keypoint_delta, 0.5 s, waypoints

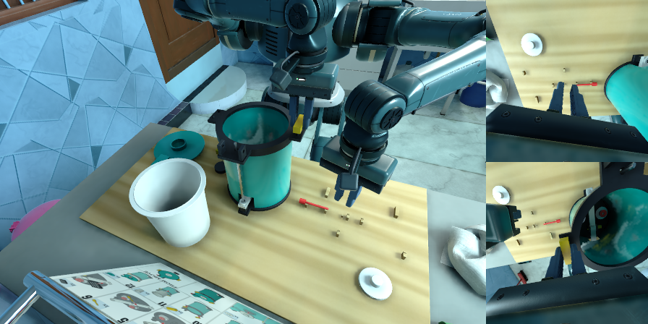R 93 323 444, -1 100 0, -91 -1 42, 15. L 169 421 314, 0 100 0, -74 0 68, 14. Base. Camera 583, -6 70 72, 100 9 0

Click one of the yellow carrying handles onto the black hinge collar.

R500512500487501507514501494 L500500500 B500500500
